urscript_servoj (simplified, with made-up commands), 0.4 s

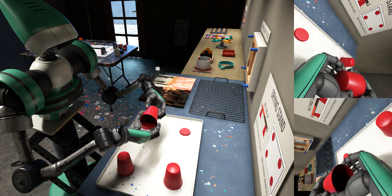R joints 24 25 -11 114 69 -62 86, 520 -43 1000, 0 100 0, 82 0 -58, 69, tips 16 5 125, 21 89 126, 4 89 125, -12 84 122, -28 86 109. L joints 23 14 -8 115 60 -69 84, 519 22 1001, 0 -100 -2, -82 -1 57, 47, tips 15 -15 124, 21 -76 125, 4 -78 125, -12 -72 121, -28 -74 109. Torso joints 229. Base. Camera 723 -619 1480, -29 80 -52, 95 31 -5
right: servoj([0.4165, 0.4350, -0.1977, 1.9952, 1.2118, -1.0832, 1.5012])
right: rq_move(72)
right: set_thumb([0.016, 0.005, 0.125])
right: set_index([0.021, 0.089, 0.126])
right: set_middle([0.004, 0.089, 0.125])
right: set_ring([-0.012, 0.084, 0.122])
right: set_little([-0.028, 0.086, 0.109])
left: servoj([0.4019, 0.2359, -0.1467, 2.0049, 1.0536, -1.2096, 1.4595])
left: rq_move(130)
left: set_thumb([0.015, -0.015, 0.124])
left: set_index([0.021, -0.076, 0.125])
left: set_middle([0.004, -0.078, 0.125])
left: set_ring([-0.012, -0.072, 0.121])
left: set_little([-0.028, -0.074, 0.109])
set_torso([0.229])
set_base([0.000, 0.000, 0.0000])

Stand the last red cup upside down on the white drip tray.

right: servoj([0.5007, 0.5241, -0.1614, 1.9456, 1.1754, -1.2335, 1.6981])
right: rq_move(22)
right: set_thumb([0.015, -0.004, 0.125])
right: set_index([0.021, 0.098, 0.126])
right: set_middle([0.004, 0.099, 0.125])
right: set_ring([-0.012, 0.098, 0.122])
right: set_little([-0.028, 0.098, 0.105])
left: servoj([0.5800, 0.3180, -0.2019, 1.9308, 0.9723, -1.3513, 1.4863])
left: rq_move(169)
left: set_thumb([0.015, -0.021, 0.124])
left: set_index([0.021, -0.072, 0.125])
left: set_middle([0.004, -0.075, 0.125])
left: set_ring([-0.012, -0.071, 0.121])
left: set_little([-0.028, -0.073, 0.109])
set_base([0.000, 0.000, -0.0001])
